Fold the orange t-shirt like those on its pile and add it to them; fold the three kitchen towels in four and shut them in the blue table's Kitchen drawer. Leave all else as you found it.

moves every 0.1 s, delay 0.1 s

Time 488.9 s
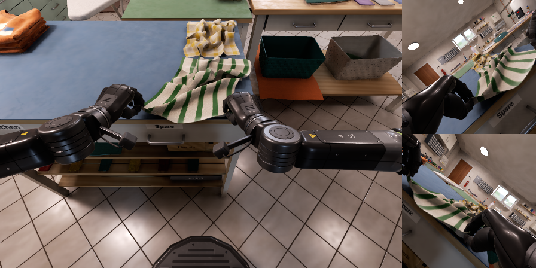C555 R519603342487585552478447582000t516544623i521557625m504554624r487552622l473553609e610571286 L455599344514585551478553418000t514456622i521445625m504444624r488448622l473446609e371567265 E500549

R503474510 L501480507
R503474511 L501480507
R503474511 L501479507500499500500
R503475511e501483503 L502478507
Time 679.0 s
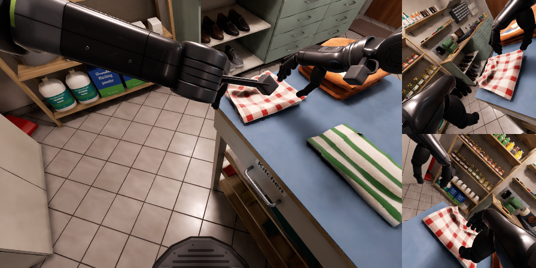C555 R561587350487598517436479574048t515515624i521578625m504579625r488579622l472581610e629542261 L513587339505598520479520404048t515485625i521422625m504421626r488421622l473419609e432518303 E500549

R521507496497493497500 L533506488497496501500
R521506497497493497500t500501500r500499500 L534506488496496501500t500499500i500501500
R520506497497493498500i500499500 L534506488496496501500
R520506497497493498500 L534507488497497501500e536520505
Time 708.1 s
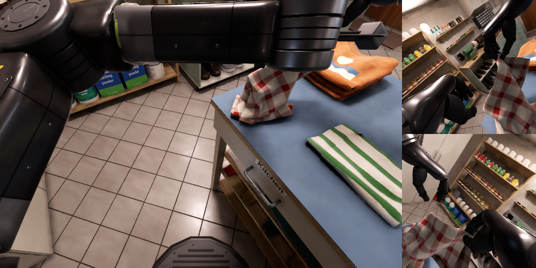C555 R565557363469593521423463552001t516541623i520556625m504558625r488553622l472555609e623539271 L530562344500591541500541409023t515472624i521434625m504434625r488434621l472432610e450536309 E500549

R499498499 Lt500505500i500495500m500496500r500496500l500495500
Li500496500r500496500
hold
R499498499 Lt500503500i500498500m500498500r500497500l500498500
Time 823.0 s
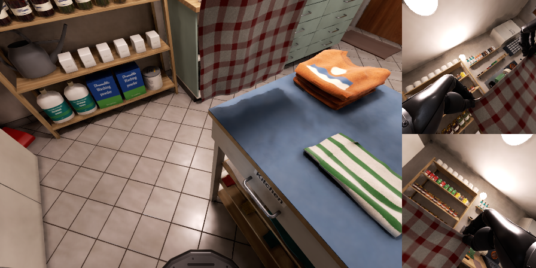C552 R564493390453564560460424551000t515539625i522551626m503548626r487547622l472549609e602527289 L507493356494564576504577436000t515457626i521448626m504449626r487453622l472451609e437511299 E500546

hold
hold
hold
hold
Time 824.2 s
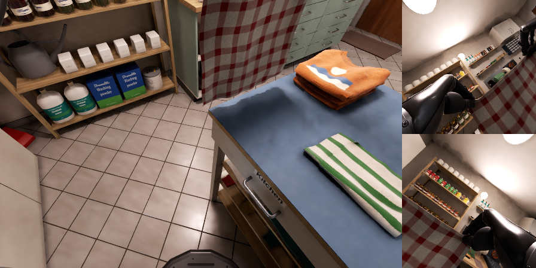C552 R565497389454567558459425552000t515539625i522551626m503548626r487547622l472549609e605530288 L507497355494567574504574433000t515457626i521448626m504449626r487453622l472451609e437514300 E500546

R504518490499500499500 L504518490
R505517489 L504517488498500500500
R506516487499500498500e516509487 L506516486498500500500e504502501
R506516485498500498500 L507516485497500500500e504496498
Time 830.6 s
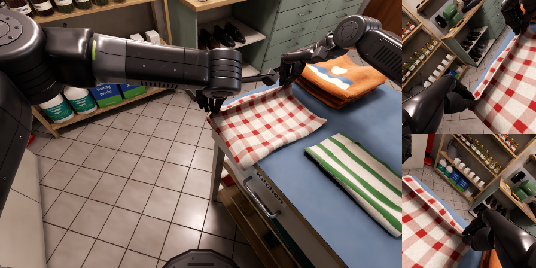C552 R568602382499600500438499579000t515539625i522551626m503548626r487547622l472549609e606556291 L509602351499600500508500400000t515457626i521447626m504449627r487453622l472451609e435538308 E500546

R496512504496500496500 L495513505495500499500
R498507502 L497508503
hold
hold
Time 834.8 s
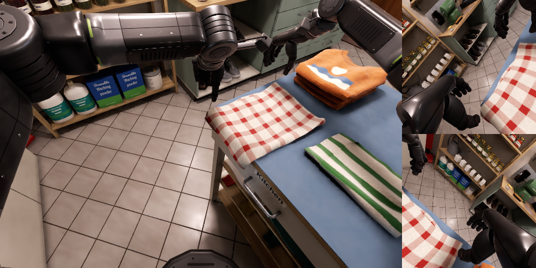C552 R562592391503600496438505579058t515510624i521583625m504583625r487583622l472586610e592549300 L507592362500600495508495400058t515490624i521417626m504417625r487416622l472414610e436535308 E500546

R498498498
hold
L498498499
hold
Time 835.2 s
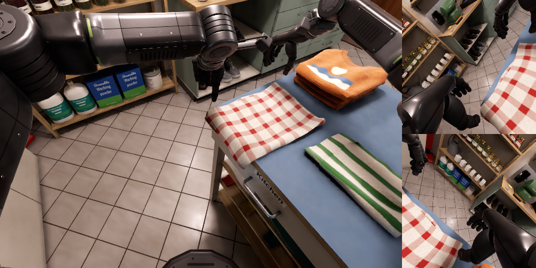C552 R561592391503600496438505578058t515510624i521583625m504583625r487583622l472586610e592549300 L507592362500600495508495400058t515490624i521417626m504417625r487416622l472414610e436535307 E500546

hold
R491495487504501503500 L490496494505504499500
R483493476508501505500r500501500 L480493489509507499500i500499500r500499500l500499500e469492494
R478491467510502507500e543502471 L473491485512509498500e458491490
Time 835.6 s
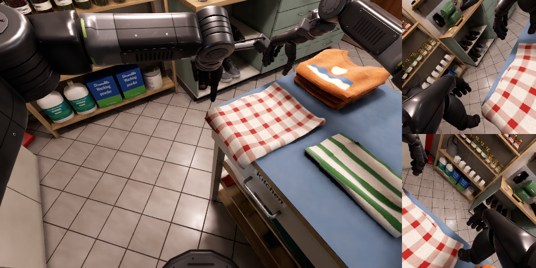C552 R559590387500600501439500579058t515510624i521583625m504583625r487583622l472586610e599550295 L504591360501600500503500400058t515490624i521417626m504417625r487416622l472414610e429534306 E500546

R476490466510502507500t500499500i500501500m500501500l500501500 L473490485513509498500t500501500m500499500
R476490467510502508500 L473492486513509497500
R476492468510501508500r500501500 L473493487512508498500i500499500
R477493468510501508500 L473493487512508498500
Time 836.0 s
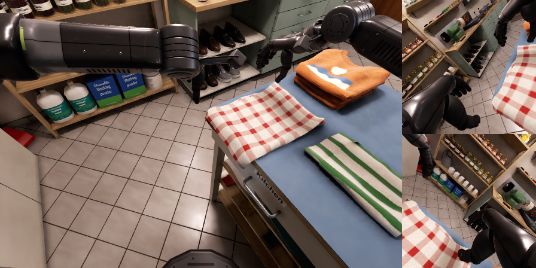C552 R550587376491598515442483580059t515510624i521584625m504584625r487584622l472587610e612551286 L494587356505598517492518402059t515490624i521416626m504416625r487416622l472413610e413532302 E500546

R478492468510502508500 L474492486512509498500r500499500
R478492468510502507500 L474492486512509497500e459504479
R477491468510502507500t500499500i500501500m500501500l500501500 L473492486512509498500t500501500m500499500l500499500
R476492468510501507500 L473492487512509498500
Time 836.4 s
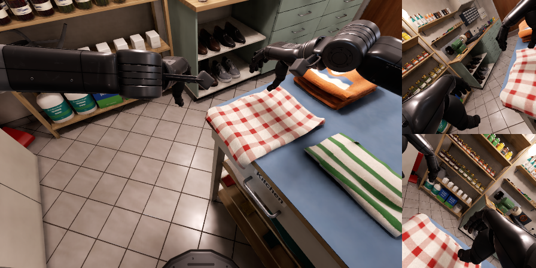C552 R541585364482594529446466577060t515509624i521584625m504584625r487585621l472587610e619552278 L484585352511594533481534408060t515491624i521416626m504416625r487415622l472413610e398534294 E500546

R476493468510501508500 L473493486512508498500
R477493468510501508500 L473493487512508497500
R477492468510502508500r500501500 L474493487512509498500i500499500
R478492469510502507500 L474493487512509498500
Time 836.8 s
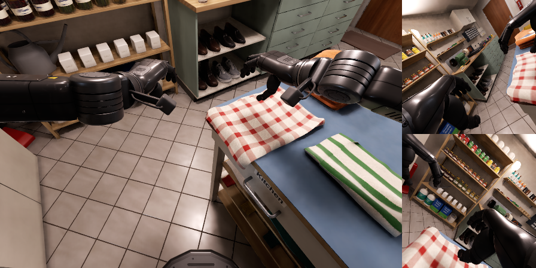C552 R532582353473587542452450573061t515509624i521585625m504585625r487585621l472588610e623558273 L475582348518587546472549418061t515491624i521416626m504415625r487415622l472412610e383540283 E500546

R479493471509502507500 L475493487512508498500e469514464
R486495481506501504500e501510498 L483495491508505498500
R494498491e500502500
hold
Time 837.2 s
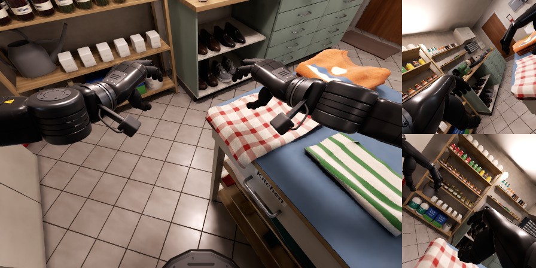C552 R526579345469581550457441568061t515509624i521585625m504585625r487586621l472588610e623562272 L468580345524581554467559426061t515491624i521415626m504415625r487415622l472412610e375544273 E500546

R501500500
R500499500500500501500
hold
hold
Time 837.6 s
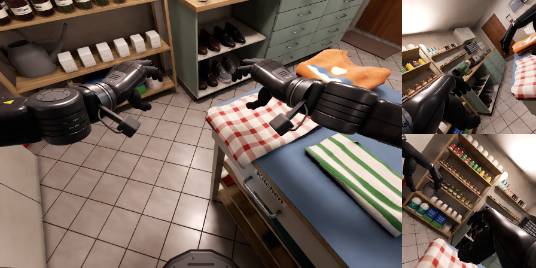C552 R526580345469581550457441569061t515509624i521585625m504585625r487586621l472588610e623562272 L468580345524581554467559426061t515491624i521415626m504415625r487415622l472412610e375544273 E500546

hold
hold
R501499499
R502499500 L501499500
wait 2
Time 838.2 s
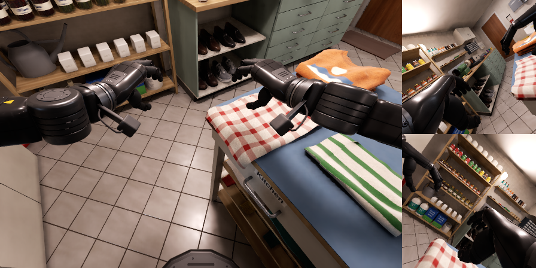C552 R526580346469581550457441569061t515509624i521585625m504585625r487586621l472588610e623562271 L468580345524581554467559426061t515491624i521415626m504415625r487415622l472412610e375543274 E500546

hold
hold
B501503495
B502509487
B503517476
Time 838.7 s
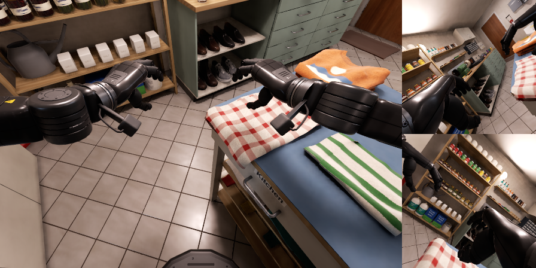C552 R526580346468581550457441569061t515509624i521585625m504585625r487586621l472588610e623562272 L468580345524581554467559426061t515491624i521415626m504415625r487415622l472412610e374544274 E500546

B504524467
R496499499 B506530457
B508535448
B510540441
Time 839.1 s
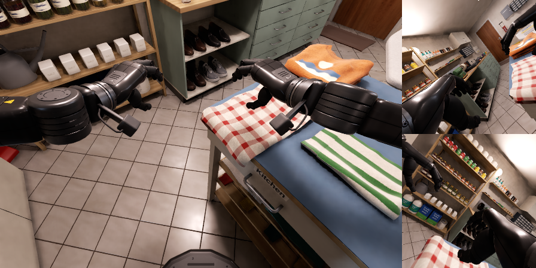C552 R526580346469581550457441569061t515509624i521585625m504585625r487586621l472588610e623562272 L468580345524581554467559426061t515491624i521415626m504415625r487415622l472412610e375544274 E500546

B511546434
B512550427
B513553422
B514556418
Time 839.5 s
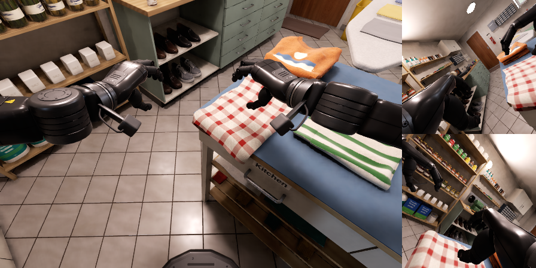C552 R526580346469581550457441568061t515509624i521585625m504585625r487586621l472588610e623562272 L468580345524581554467559426061t515491624i521415626m504415625r487415622l472412610e375544274 E500546

B515558414
B515559413
B515559413
L500500500 B515558415
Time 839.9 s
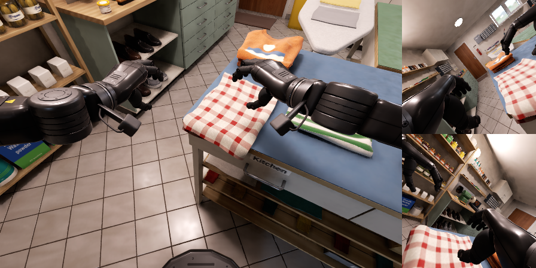C552 R526580346469581550457441569061t515509624i521585625m504585625r487586621l472588610e624562272 L468580345524581554467559426061t515491624i521415626m504415625r487415622l472412610e375544274 E500546

B514557416
B514556419
B513552424
B512548430
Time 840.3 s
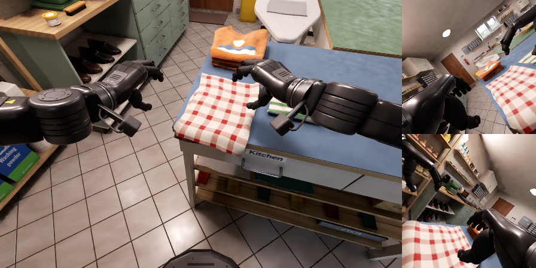C552 R526580346469581550457441569061t515509624i521585625m504585625r487586621l472588610e624562272 L469580345524581554468559426061t515491624i521415626m504415625r487415622l472412610e376544274 E500546

B510544435
B509539442
B507533452
B506528460
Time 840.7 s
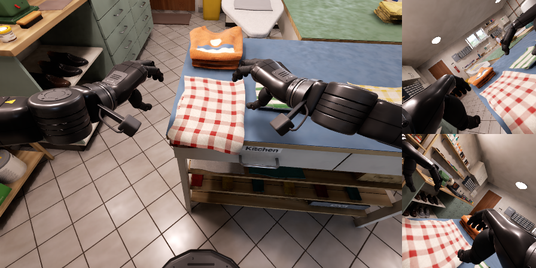C552 R526580346469581550457441569061t515509624i521585625m504585625r487586621l472588610e624562271 L469580345524581554467559426061t515491624i521415626m504415625r487415622l472412610e376544274 E500546

B504521470
B503514479
B501507490
hold
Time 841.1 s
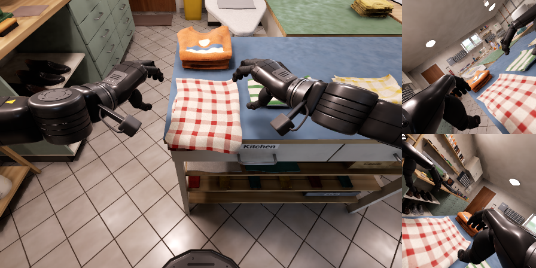C552 R526580345469581550457441569061t515509624i521585625m504585625r487586621l472588610e624562271 L469580345524581554468559426061t515491624i521415626m504415625r487415622l472412610e376544274 E500546

hold
hold
hold
hold
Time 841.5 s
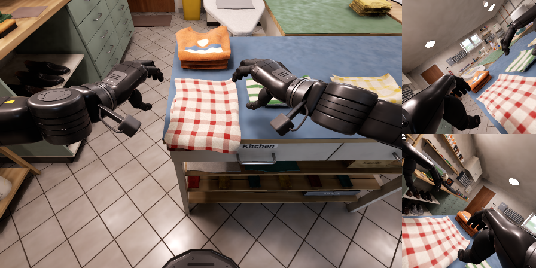C552 R526580346469581550457441569061t515509624i521585625m504585625r487586621l472588610e623562272 L468580345524581554467559426061t515491624i521415626m504415625r487415622l472412610e375544274 E500546

hold
hold
R495503487502501501500 L510502487502501499500
R490507476504502502500 L519506476504502498500
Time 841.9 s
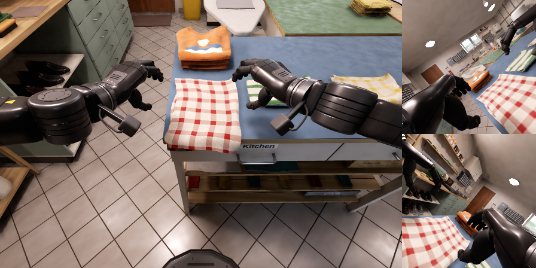C552 R526580345469580550458441568061t515509624i521585625m504585625r487586621l472588610e623563271 L469580344524581554467559426061t515491624i521415626m504415625r487415622l472412610e375544274 E500546

R488511469505502503500 L524511470505503497500
R490512471505502503500 L522512472506502498500
R491515474505502503500 L519515474506502498500e509518513
R492516477505502503500 L515516477505502498500
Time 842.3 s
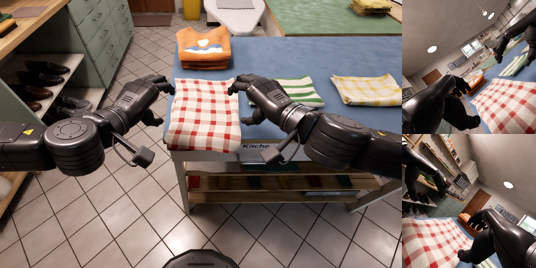C552 R521585334467576557462434565061t515509624i521585625m504585625r487586621l472588610e623571269 L478585334528575559467566432061t515491624i521415626m504415625r487415622l472412610e378551279 E500546

R493517480505503503500 L510518481505503497500
R495519482505502503500 L506519483505503497500
R497521485505502503500 L502521485505502497500
R499524487506501502500e500519486 L500524486505501497500
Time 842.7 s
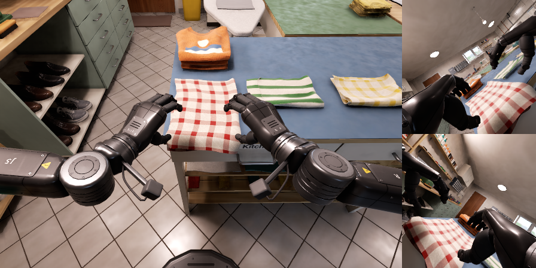C552 R520592327466570563467429562061t515509624i521585625m504585625r487586621l472588610e622580266 L481592327533570563468571438061t515491624i521415626m504415625r487415622l472412610e379560279 E500546

R500526489506500503500e501518484 L499526489506500497500
R501527492506500503500 L499527491506500497500e502524497
R501525495 L500525495
R501523498 L500523498
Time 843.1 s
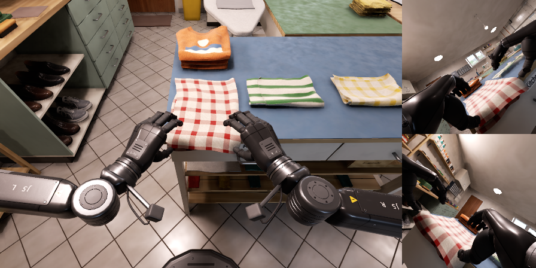C552 R520602324464564568470423557061t515509624i521585625m504585625r487586621l472588610e622587260 L481602324536564568470577443061t515491624i521415626m504415625r487415622l472412610e380569278 E500546

R500519500 L500519500
R500519500 L499519500
R500517500 L499517501
R500516501 L500516501
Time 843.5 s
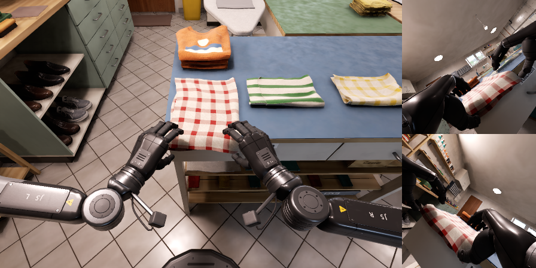C552 R520610324464564568470423557061t515509624i521585625m504585625r487586621l472588610e621591257 L481610324536564568470577443061t515491624i521415626m504415625r487415622l472412610e380574277 E500546

R500509501 L500509501
hold
hold
hold
R500502503 L500502503e503498503
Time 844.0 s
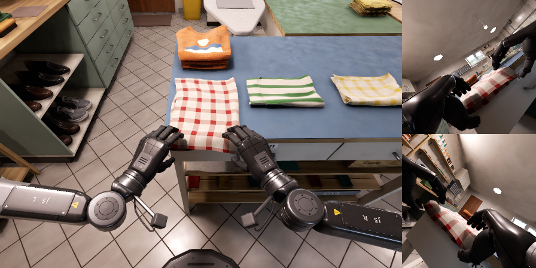C552 R520612324464564568470423557061t515509624i521585625m504585625r487586621l472588610e620592257 L481612324536564568470576443061t515491624i521415626m504415625r487415622l472412610e381575277 E500546

R500504507 L500504506
R500506509 L501506509
R500505508 L500506508
R500505506 L500505506
